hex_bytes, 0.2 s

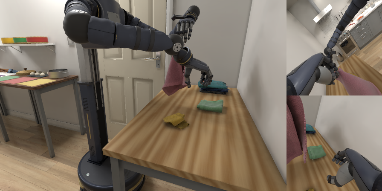R 228 178 677, 13 96 25, 96 -18 22, 47, tips 16 16 124, 21 78 125, 4 79 125, -13 79 121, -28 82 109. L 186 2 845, -17 94 -30, 45 34 82, 0, tips 18 -41 123, 21 -58 125, 4 -54 124, -12 -52 121, -27 -54 109. Base. Camera 1172, -1 32 95, 100 2 0

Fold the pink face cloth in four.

86D7C981374793190983C7F58008008008008008008008008008008008017EF800800800800800800800FFF800800800800800800800800800800800800800800800800800800
